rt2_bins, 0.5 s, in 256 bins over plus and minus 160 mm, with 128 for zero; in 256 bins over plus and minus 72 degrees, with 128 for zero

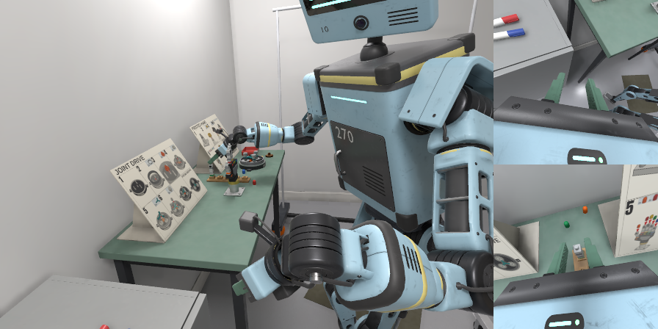R 461 -667 908, 69 -34 -64, -46 -89 -1, 32. L 517 300 973, 32 -63 -71, -89 -45 0, 41. Base. Camera 604 721 1354, -22 -92 -33, -97 25 -7

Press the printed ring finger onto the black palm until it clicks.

0 131 127 101 128 128 129 180 128 128 128 128 128 128 160 128 128 128
